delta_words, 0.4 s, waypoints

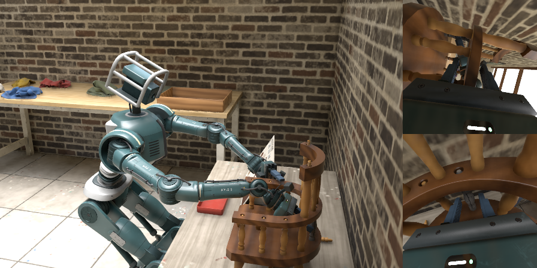R 364 698 1120, 82 48 -32, -37 0 -93, 40. L 294 642 1293, 30 -1 -95, 1 -100 1, 50. Base. Camera 965, 0 32 95, 100 0 0

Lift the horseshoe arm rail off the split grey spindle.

R right 6 near 2 tipnear 1 cw 1 L right 4 up 2 near 8 tipright 1 B500500500
